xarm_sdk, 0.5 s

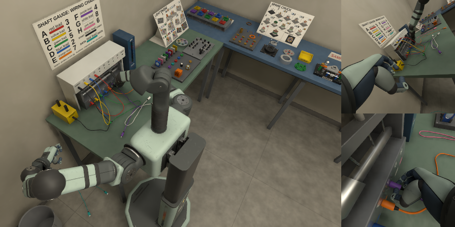R 699 -316 891, 61 36 -71, -1 -89 -46, 2, tips 12 29 90, 15 49 92, 5 38 53, -8 36 46. L 393 301 1102, 5 -41 -91, -67 66 -34, 14, tips 14 -21 90, 14 -58 91, 6 -37 62, -8 -34 55. Base. Camera -255 452 2106, 31 -54 -79, -81 -59 8
right.set_servo_cartesian([698.8, -316.3, 890.8, -147.0, -32.6, -20.2])
right.set_gripper_position(20)
right.move_thumb(12.5, 28.7, 89.6)
right.move_index(15.4, 48.6, 91.6)
right.move_middle(5.4, 37.7, 52.6)
right.move_ring(-8.4, 36.3, 46.4)
left.set_servo_cartesian([392.9, 301.2, 1102.1, -159.7, -14.2, -140.0])
left.set_gripper_position(143)
left.move_thumb(13.8, -21.2, 90.2)
left.move_index(14.1, -57.6, 91.5)
left.move_middle(5.6, -37.0, 61.9)
left.move_ring(-8.4, -33.6, 55.5)
base.move(0.0, 0.0, 0.0)

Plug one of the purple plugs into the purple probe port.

right.set_servo_cartesian([702.3, -315.2, 892.2, -146.9, -32.9, -20.1])
right.set_gripper_position(165)
right.move_thumb(14.1, 20.4, 90.9)
right.move_index(13.8, 59.3, 91.8)
right.move_middle(5.4, 36.2, 62.4)
right.move_ring(-8.3, 34.3, 57.4)
left.set_servo_cartesian([393.5, 301.3, 1101.8, -159.6, -14.3, -140.0])
left.set_gripper_position(141)
left.move_thumb(13.9, -21.3, 90.3)
left.move_index(14.3, -58.3, 91.4)
left.move_middle(5.6, -36.4, 61.6)
left.move_ring(-8.6, -33.7, 55.7)
base.move(-0.1, 0.0, 0.0)
